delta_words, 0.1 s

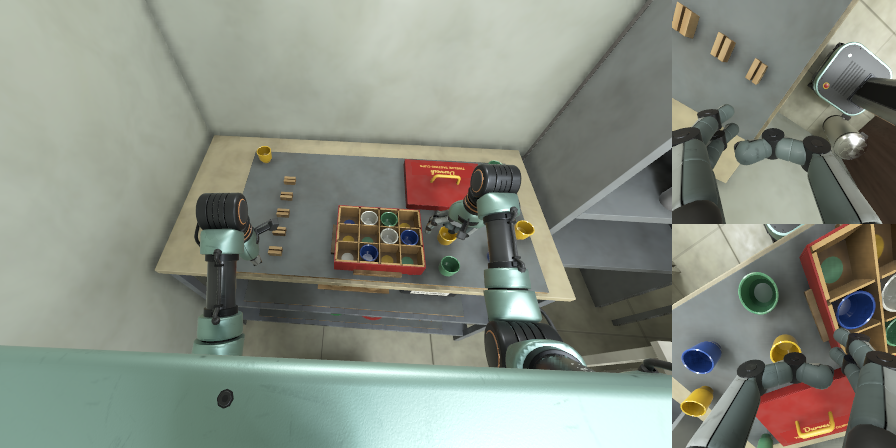R 322 664 368, 0 100 2, -89 -1 45, 17, tips 0 27 101, 12 62 147, -12 60 146. L -200 641 290, 0 100 7, 46 6 -88, 17, tips 0 -27 101, 12 -62 146, -12 -59 147. Base. Camera 1639, 0 85 52, 100 0 0

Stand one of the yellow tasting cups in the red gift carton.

R right 48 up 5 tipnear 1 cw 13 open 1t500499498i500500500m500500500 L right 1 tipaway 0 open 1t500501498i500500500m500500500 B500500500
